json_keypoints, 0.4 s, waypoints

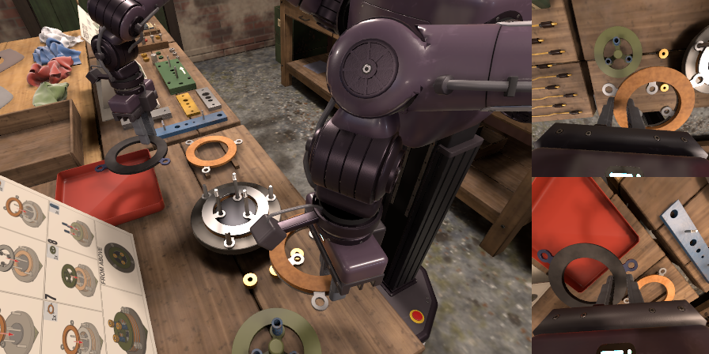R 564 -283 117, -2 0 -100, -64 -77 1, 21. L 412 257 150, 0 0 -100, -20 -98 0, 22. Base. Camera 574 424 537, -30 -68 -66, -90 44 -5
{"right": {"points": [565.8, -283.1, 236.6, 577.2, -267.0, 116.4, 550.8, -298.8, 116.7]}, "left": {"points": [411.6, 256.9, 270.1, 407.4, 236.5, 150.1, 415.8, 277.2, 150.1]}, "base": [0.0, 0.0, 0.000]}

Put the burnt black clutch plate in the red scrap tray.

{"right": {"points": [641.0, -286.8, 203.8, 648.8, -280.4, 83.8, 632.4, -292.3, 83.8]}, "left": {"points": [411.3, 258.7, 272.1, 409.0, 247.3, 152.2, 413.1, 267.2, 151.9]}}
